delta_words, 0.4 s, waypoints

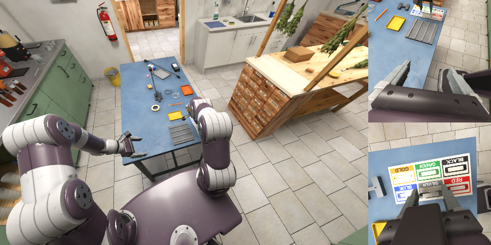R 118 801 593, 31 94 13, 37 0 -93, 59. L -247 665 318, 58 73 36, 45 8 -89, 94. Camera 848, 0 80 60, 100 0 0

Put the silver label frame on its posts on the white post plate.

R right 1 down 11 tipright 1 close 4 L right 0 tipaway 0
